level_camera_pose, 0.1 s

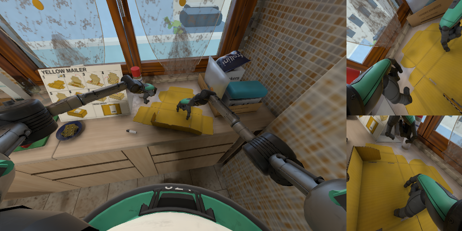R 58 561 480, -18 97 -16, -65 0 76, 49, tips 15 2 125, 16 87 126, 6 44 73, -10 41 64, -22 39 58. L -140 496 547, -3 99 10, -47 8 -88, 28, tips 16 -17 107, 16 -77 107, 6 -43 74, -10 -40 65, -21 -38 59. Base. Head 3 50. Camera 578, 0 77 64, 100 0 0
R515640370482597484435500576049t500500500i500500500m500500500r500500500l500500500 L465624387497599510453508412028t500500500i500500500m500500500r500500500l500500500 B500500500 E500500

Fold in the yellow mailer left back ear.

R515645369482597482435502576050t499502500i499503500m500500499 L461627399497599514448510415028i499499499r500499501l500499501
